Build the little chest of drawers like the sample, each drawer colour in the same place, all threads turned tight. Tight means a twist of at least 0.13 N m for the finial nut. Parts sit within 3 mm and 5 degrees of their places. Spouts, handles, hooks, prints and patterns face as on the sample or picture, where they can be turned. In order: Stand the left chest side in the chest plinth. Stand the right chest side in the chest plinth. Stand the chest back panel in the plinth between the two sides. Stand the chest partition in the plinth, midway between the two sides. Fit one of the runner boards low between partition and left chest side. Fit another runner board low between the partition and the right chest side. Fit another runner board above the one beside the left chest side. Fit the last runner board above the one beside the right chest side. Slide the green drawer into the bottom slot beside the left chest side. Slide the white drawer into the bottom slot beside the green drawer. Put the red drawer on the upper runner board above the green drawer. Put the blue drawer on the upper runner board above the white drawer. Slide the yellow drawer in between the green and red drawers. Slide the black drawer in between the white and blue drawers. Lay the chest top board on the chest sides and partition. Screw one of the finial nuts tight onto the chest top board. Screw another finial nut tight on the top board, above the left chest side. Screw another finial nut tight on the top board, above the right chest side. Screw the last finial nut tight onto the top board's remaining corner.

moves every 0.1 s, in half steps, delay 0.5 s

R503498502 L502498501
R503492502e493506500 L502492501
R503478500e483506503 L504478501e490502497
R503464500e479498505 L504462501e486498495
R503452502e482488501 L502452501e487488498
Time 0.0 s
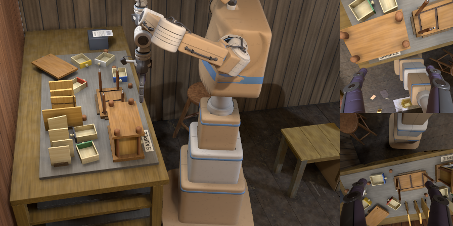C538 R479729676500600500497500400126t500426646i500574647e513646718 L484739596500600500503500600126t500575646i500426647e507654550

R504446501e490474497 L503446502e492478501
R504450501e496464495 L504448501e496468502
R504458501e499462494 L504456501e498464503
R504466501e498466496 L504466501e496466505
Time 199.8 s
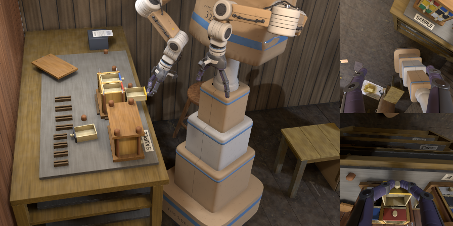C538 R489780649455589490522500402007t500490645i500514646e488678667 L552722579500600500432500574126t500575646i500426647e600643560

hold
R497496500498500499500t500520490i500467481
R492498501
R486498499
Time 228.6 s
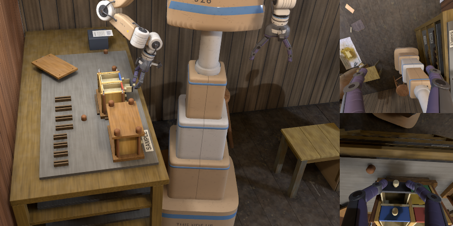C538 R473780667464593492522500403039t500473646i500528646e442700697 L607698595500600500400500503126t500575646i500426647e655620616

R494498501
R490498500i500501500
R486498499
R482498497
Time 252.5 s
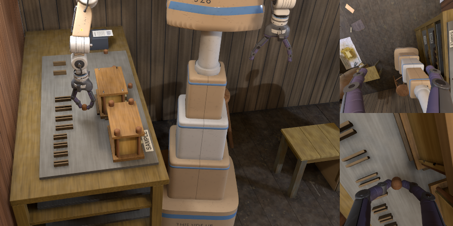C538 R419777619501600501598499482018t500483646i500517646e427665651 L607698595500600500400500503126t500575646i500426647e655620616

R528412513502446494500
R529434511502444494500
R530456510500436493500
R533470509497426490500
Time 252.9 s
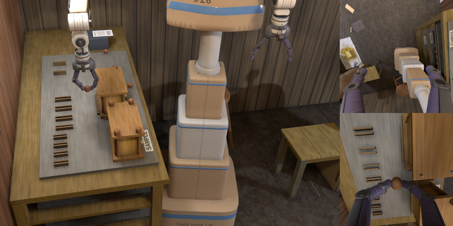C538 R424753621504600502599496513018t500483646i500517646e420652662 L607698595500600500400500503126t500575646i500426647e655620616

R534480511496416489500
R534484511494406491500e503490492
R531494508492402491500e503490490
R528504506492402491500
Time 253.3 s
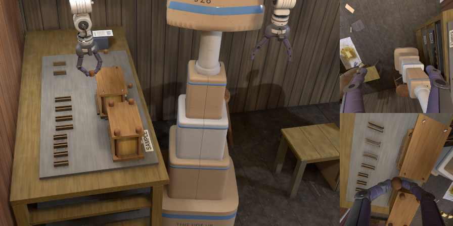C538 R430736623507600504585491551018t500483646i500517646e419647668 L607698595500600500400500503126t500575646i500426647e655620616

R522516507490402493500
R518526506488402493500
R514532505486402495500
R511536506487400498500
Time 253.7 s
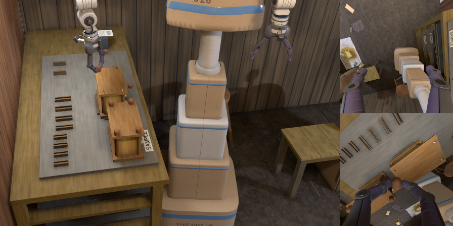C538 R437733624511599506535490593018t500483646i500517646e419646669 L607698595500600500400500503126t500575646i500426647e655620616

R506534505487400501500
R502528504486402502500
R499522504488400503500
R498518506488402506500
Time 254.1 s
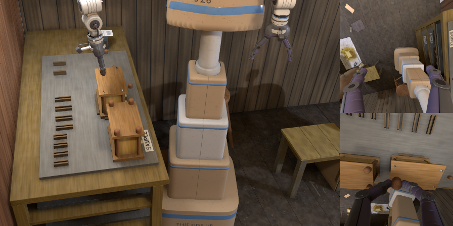C538 R441738625511599507463498593018t500483646i500517646e419646667 L607698595500600500400500503126t500575646i500426647e655620616

R498514503491420506500
R498512503495438506500
R499516502496460505500
R500520503498482503500
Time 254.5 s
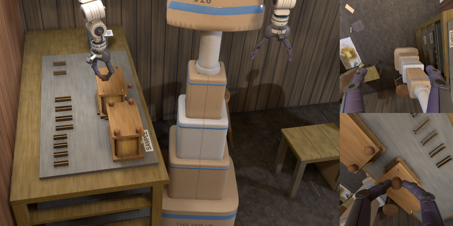C538 R441746625506600504410504543018t500483646i500517646e419648665 L607698595500600500400500503126t500575646i500426647e655620616

R502512501
hold
hold
R502504501498492499500
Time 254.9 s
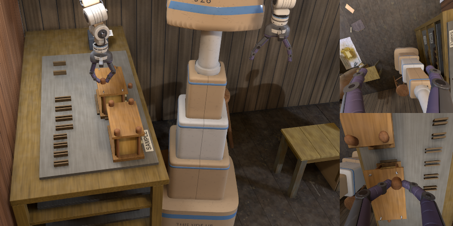C538 R440750626500600501401500489018t500483646i500517646e420649665 L607698595500600500400500503126t500575646i500426647e655620616

R504510498498484499500
R505510496500482500500
R502512497500482500500
R501514498499486502500
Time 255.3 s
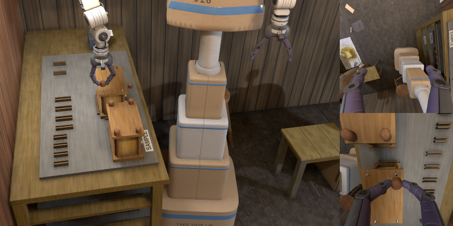C538 R440752625500600500401500484018t500483646i500517646e420650664 L607698595500600500400500503126t500575646i500426647e655620616

R503516500499492502500
R503512502
R502508501
R502508501
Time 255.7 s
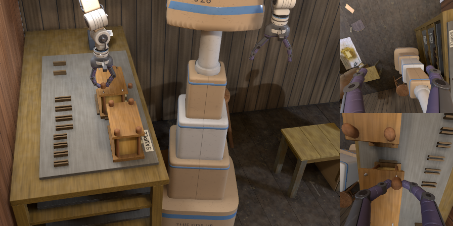C538 R440755624500600500404500473018t500483646i500517646e420651663 L607698595500600500400500503126t500575646i500426647e655620616

R503506502498502499500
R503502502498518499500
R502498501500542500500
R502498501500572500500
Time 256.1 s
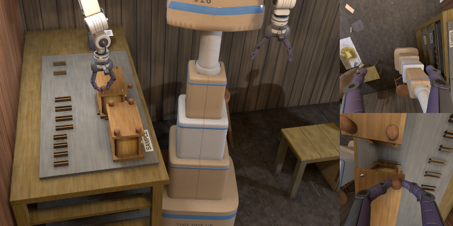C538 R440759624500600500405499468018t500483646i500517646e421652661 L607698595500600500400500503126t500575646i500426647e655620616

R502498501500596500500
R502498501500608500500
R502498501500612500500
R502498501498612499500e502500494
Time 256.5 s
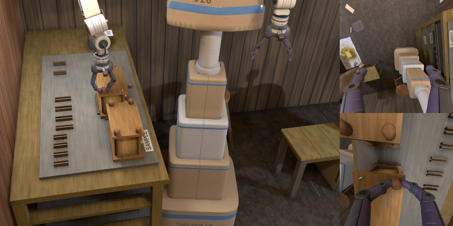C538 R440760624500600499403500478018t500483646i500517646e421653660 L607698595500600500400500503126t500575646i500426647e655620616

R502498501498610499500
R502498501500608500500
R502498501500610500500
R502498501500610500500
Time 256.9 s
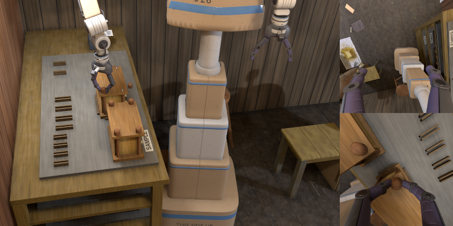C538 R440760624500600500411500546018t500483646i500517646e421654660 L607698595500600500400500503126t500575646i500426647e655620616

R500498503500610500500
R500498503500608500500
R502498501500610500500
R500498503500610500500e501498496
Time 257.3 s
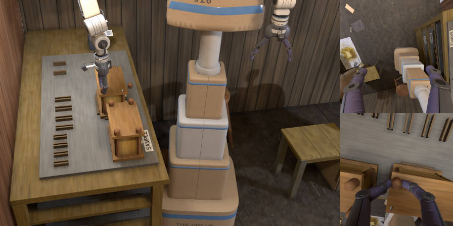C538 R440760624500600500475500597018t500483646i500517646e421654661 L607698595500600500400500503126t500575646i500426647e655620616

R500498503498608499500
R502498501500610500500
R500498503500610500500
R500498503500610500500
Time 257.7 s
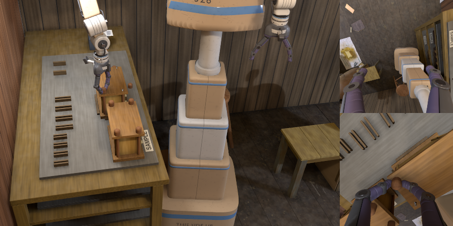C538 R440760624500600500554500584018t500483646i500517646e421655662 L607698595500600500400500503126t500575646i500426647e655620616

R500498503500610500500
R500498503500610500500
R500498503500610500500
R500500503500610500500e502500494
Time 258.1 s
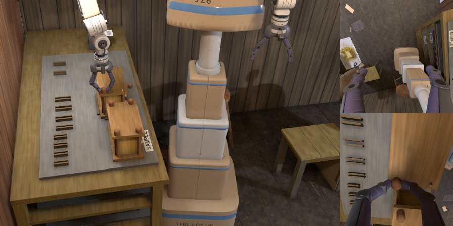C538 R440760624500600500598500518018t500483646i500518646e421655662 L607698595500600500400500503126t500575646i500426647e655620616

R502498501500612500500
R502498501500610500500
R502500501500610500500
R502498501500612500500
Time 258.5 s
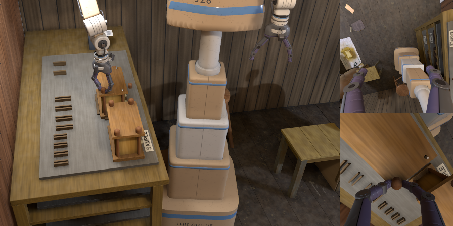C538 R440760624500600500580500440018t500483646i500518646e421656663 L607698595500600500400500503126t500575646i500426647e655620616

R502498501500608500500
R502500501498610499500
R502498501497604500500
R502498501499564502500
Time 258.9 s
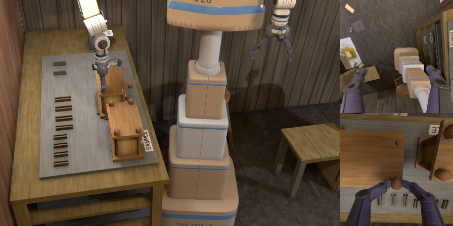C538 R440760624500600500509500400018t500483646i500517646e421657663 L607698595500600500400500503126t500575646i500426647e655620616

R502500501500522500500
hold
hold
R500498503500496500500t500507498i500490497e502496491
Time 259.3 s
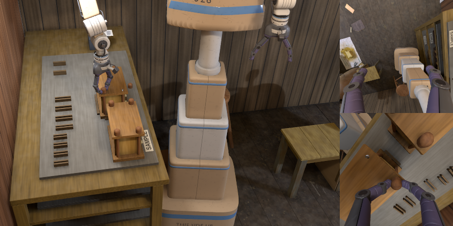C538 R440760624500600499434500425018t500483646i500517646e421658663 L607698595500600500400500503126t500575646i500426647e655620616

R500498503500492500500t500501500i500499500
R503498502500480500500t500498500i500502500
R503500502500464500500t500496500i500504500
R502498504500432500500
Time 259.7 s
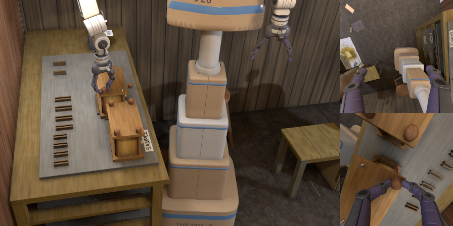C538 R440760624500600499421500439018t500483646i500517646e421658664 L607698595500600500400500503126t500575646i500426647e655620616

R502496504499404502500
R503496502499392502500i500502500
R503496502502390501500
R503496502502390501500t500499500
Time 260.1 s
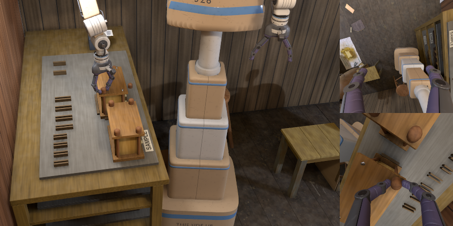C538 R440760624500600499427500431022t500481646i500519647e421657663 L607698595500600500400500503126t500575646i500426647e655620616

R502496501500390500500e502492491
R502496501500388500500
R502496501499390502500
R502498504499388502500
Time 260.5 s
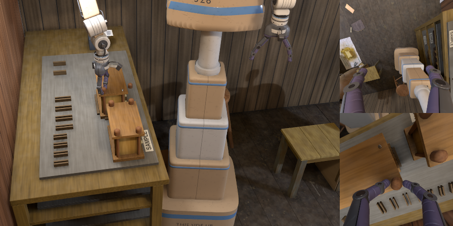C538 R440761624500600499489499401027t500478646i500521646e421657663 L607698595500600500400500503126t500575646i500426647e655620616

R502498504500390500500
R503496502502392501500
R503496502500390503500
R503496502499390502500
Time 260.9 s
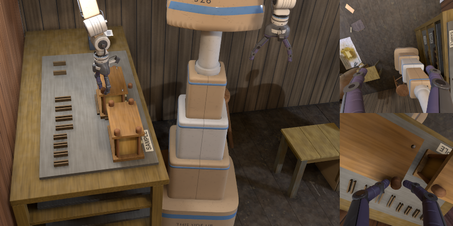C538 R440760624500600500566500425029t500477646i500522646e421656662 L607698595500600500400500503126t500575646i500426647e655620616

R502496501500390500500e503494490
R500496503500390500500
R502496501500390500500
R503498502500390503500
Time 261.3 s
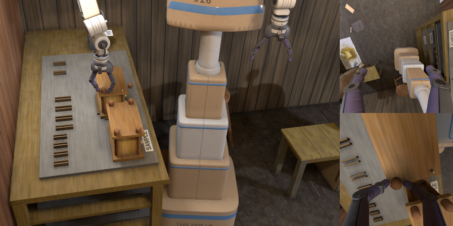C538 R440760624500600500600500497029t500477646i500522646e421656662 L607698595500600500400500503126t500575646i500426647e655620616

R503496502499388502500
R503496502500388500500
R500496503500392500500
R502496501499390502500e503494490
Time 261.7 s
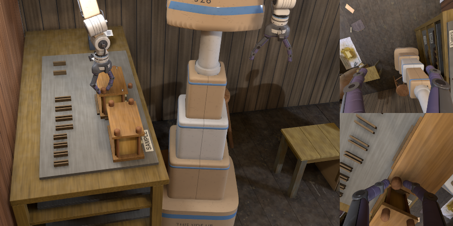C538 R440760624500600499570500572029t500477646i500522646e421655662 L607698595500600500400500503126t500575646i500426647e655620616

R502496501499392502500
R503496502500390500500
R502496504502390501500
R502496501499388502500
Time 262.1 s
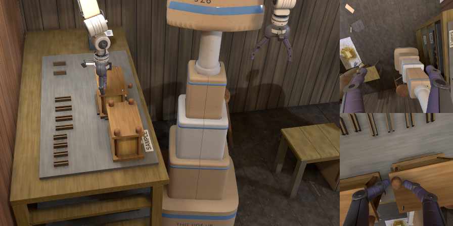C538 R440760624500600500493500600029t500477646i500522646e421655661 L607698595500600500400500503126t500575646i500426647e655620616

R502498501500388500500
R502498504500390500500e503492490
R502496504500396500500
R502496501499434502500
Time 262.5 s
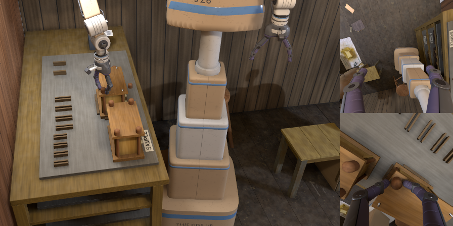C538 R440760624500600500423500564029t500477646i500522646e421654661 L607698595500600500400500503126t500575646i500426647e655620616

hold
R503496502500498500500
hold
Rt500505500i500495500
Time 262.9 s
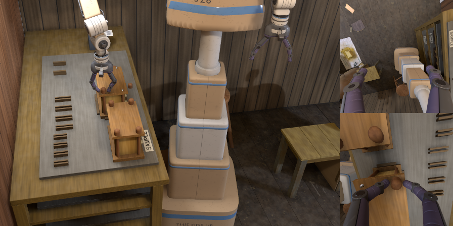C538 R440760624500600500401500486029t500477646i500522646e421653660 L607698595500600500400500503126t500575646i500426647e655620616

hold
R502496504500502500500t500505500
R502496504500506500500t500505500i500499500
R502498504500514500500t500503499i500496499
R502498504500552500500t500506498i500490497
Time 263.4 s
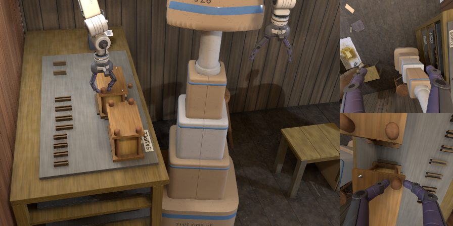C538 R440760624500600499405500468029t500477646i500522646e421653660 L607698595500600500400500503126t500575646i500426647e655620616

R502496501500592500500t500508496i500486495
R502496501500610500500
R500498503500614500500t500509497i500486495
R502496501500614500500
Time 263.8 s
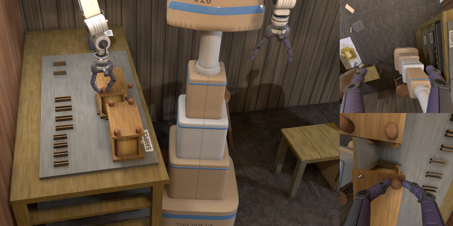C538 R440760624500600499405500469021t500481647i500519647e421653660 L607698595500600500400500503126t500575646i500426647e655620616

R503496502500612500500
R503496502500612500500e501498496
R500496503500616500500
R502496501500614500500
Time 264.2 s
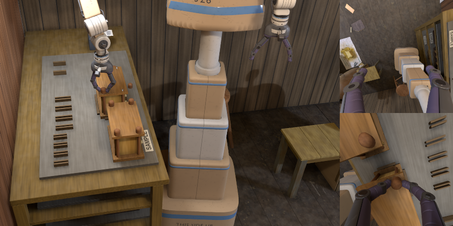C538 R440760624500600500404500527019t500482646i500518646e421654660 L607698595500600500400500503126t500575646i500426647e655620616

R502496504499614502500
R502496504499614502500
R502498504500616500500
R503498502498614499500
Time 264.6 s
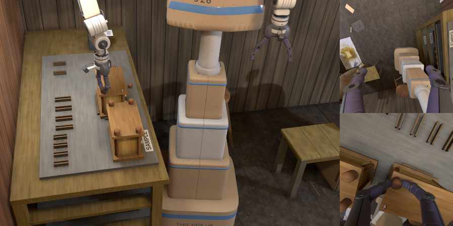C538 R440760624500600500457500590019t500482646i500517646e421654661 L607698595500600500400500503126t500575646i500426647e655620616

R503496502498612499500e502500494
R500496503501614498500
R500496503501616498500
R503498502500616500500
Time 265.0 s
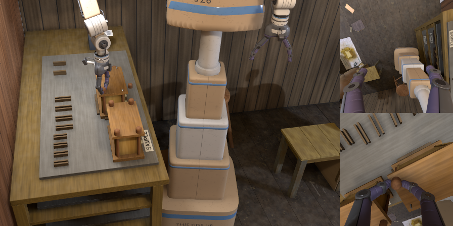C538 R440760624499600499540501591019t500482646i500517646e421655662 L607698595500600500400500503126t500575646i500426647e655620616

R503498502500614500500
R502496504500612500500
R502496504498616499500
R503498502498616499500
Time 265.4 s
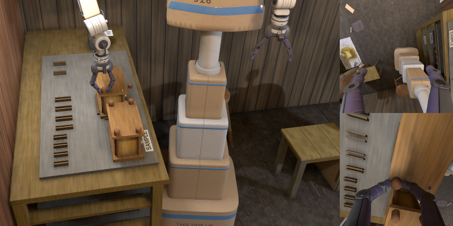C538 R440760624500600500595500530019t500482646i500517646e421655662 L607698595500600500400500503126t500575646i500426647e655620616

R503498502500612500500e501500496
R503496502500614500500
R503496502500614500500
R503498502498614499500
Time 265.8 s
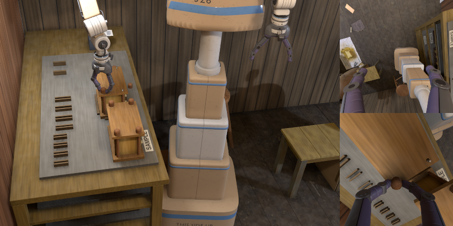C538 R440760624500600500585500448018t500482646i500517646e421657662 L607698595500600500400500503126t500575646i500426647e655620616

R503498502498614499500
R503496502500616500500e501500496
R503496502500606500500
R502498501500564500500
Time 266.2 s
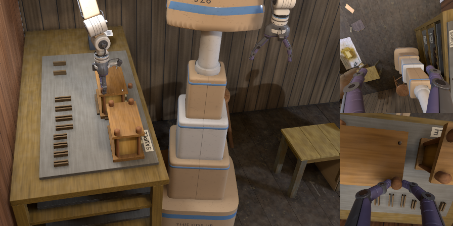C538 R440760624500600500516500401018t500482646i500517646e421657663 L607698595500600500400500503126t500575646i500426647e655620616

R502498501500524500500
hold
hold
R503496502498496499500t500507498i500490497
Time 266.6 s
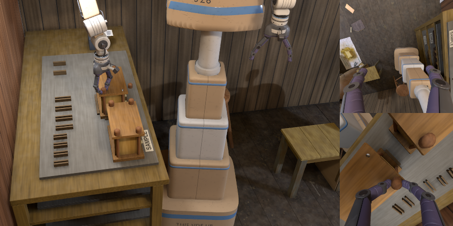C538 R440761624500600500435500424018t500483646i500518646e421658663 L607698595500600500400500503126t500575646i500426647e655620616

R503496502500492500500t500502499i500497499
R503498502500482500500t500499500i500501500
R502498501499466502500t500497500i500503500
R500496503499432502500t500495500i500504500
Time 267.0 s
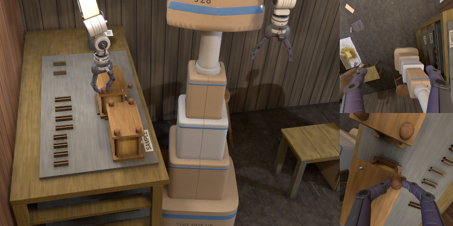C538 R440761624500600500416500446018t500482646i500517646e421658663 L607698595500600500400500503126t500575646i500426647e655620616

R502496504500404500500
R502496504500392500500
R502496501500390500500e503494490
R502496501502390501500
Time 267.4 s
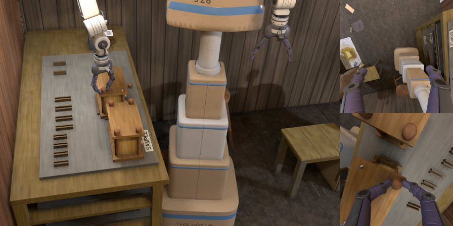C538 R440761624500600500420500440020t500482646i500519647e421658663 L607698595500600500400500503126t500575646i500426647e655620616

R502496501499388502500
R503498502499388502500
R503496502500388500500
R503496502502390501500
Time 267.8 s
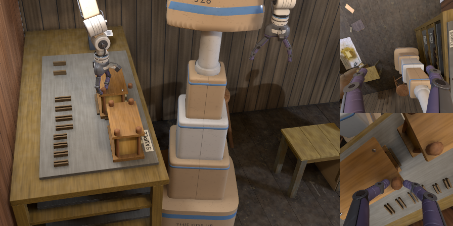C538 R440761624500600499471499404029t500477646i500522647e421658663 L607698595500600500400500503126t500575646i500426647e655620616

R502496501499392502500
R502496501500390500500e502494491
R502496504502390501500
R502496504500388503500
